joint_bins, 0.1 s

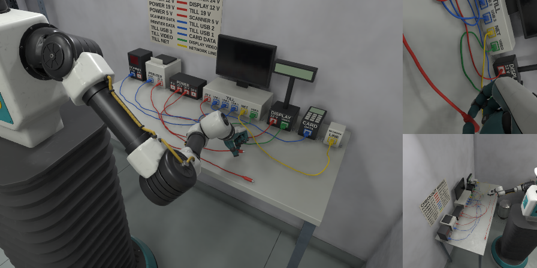R joints -24 52 108 9 -45 15, 376 -502 35, 7 -47 -88, 99 15 0, 1, tips 17 34 106, 19 56 108, 6 45 63, -10 43 56, -22 42 51. Torso joints 433. Base. Camera -416 -669 695, 75 30 -59, 40 -92 3

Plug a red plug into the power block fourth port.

129 132 127 143 137 110 0 128 128 128 128 128 128 128 128 128 128 128 128 128 128 128 128 128 128 128
